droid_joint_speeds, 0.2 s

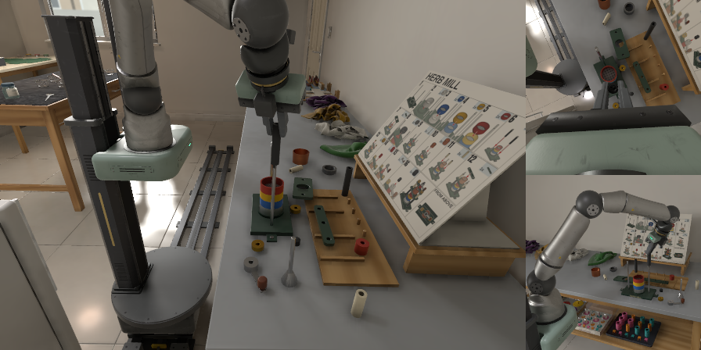R joints 70 33 27 81 13 83 62, 435 -343 1054, 17 47 -86, 94 -34 0, 16. Torso joints 484. Base. Camera 398 -891 1240, 2 88 -47, 100 -1 3

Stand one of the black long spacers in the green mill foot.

[0.00, 0.02, -0.01, 0.07, 0.00, -0.09, -0.03, 0.92, 0.000, 0.000, 0.000, 0.00]
